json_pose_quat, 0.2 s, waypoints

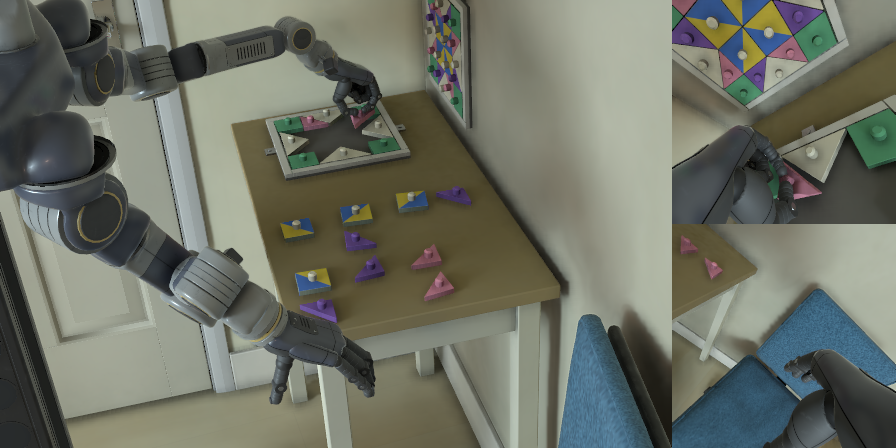R 342 -318 92, 0 0 -100, 100 0 0, 96, tips 15 -12 123, 21 106 124, 4 106 125, -13 107 122, -28 104 102. L 600 554 32, 4 1 -100, -97 -22 -4, 0, tips 18 -34 107, 19 -55 108, 6 -43 73, -10 -40 65, -22 -39 59. Base. Camera 226 -1346 1001, 13 83 -54, 97 -21 -9
{"right": {"position": [0.342, -0.318, 0.092], "rotation": [0.000, -0.707, -0.707, 0.002], "gripper": 0.096, "thumb": [0.015, -0.012, 0.123], "index": [0.021, 0.106, 0.124], "middle": [0.004, 0.106, 0.125], "ring": [-0.013, 0.107, 0.122], "little": [-0.028, 0.104, 0.102]}, "left": {"position": [0.600, 0.554, 0.032], "rotation": [0.015, -0.781, 0.624, -0.012], "gripper": 0.000, "thumb": [0.018, -0.034, 0.107], "index": [0.019, -0.055, 0.108], "middle": [0.006, -0.043, 0.073], "ring": [-0.010, -0.040, 0.065], "little": [-0.022, -0.039, 0.059]}, "base": [0.000, 0.000, 0.000]}

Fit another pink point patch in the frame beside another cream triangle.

{"right": {"rotation": [0.000, -0.707, -0.707, 0.001]}, "left": {"thumb": [0.018, -0.034, 0.106], "index": [0.019, -0.054, 0.108], "middle": [0.006, -0.044, 0.073], "ring": [-0.010, -0.040, 0.064], "little": [-0.021, -0.039, 0.058]}}
